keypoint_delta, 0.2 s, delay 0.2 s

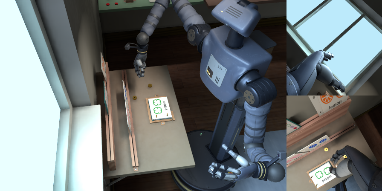R -30 1132 1156, 25 67 -70, -45 72 52, 17, tips 15 31 125, 24 63 126, 7 63 125, -10 40 66, -21 39 60. L 262 870 462, -81 -13 58, 54 26 80, 96, tips 15 12 123, 21 -106 124, 4 -106 125, -13 -107 122, -28 -104 102. Camera 1313, -1 75 66, 100 2 0

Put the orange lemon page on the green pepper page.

R444446538508504504484502495t500500500m500501500r500500500l500500500 L500500500500499501500499501
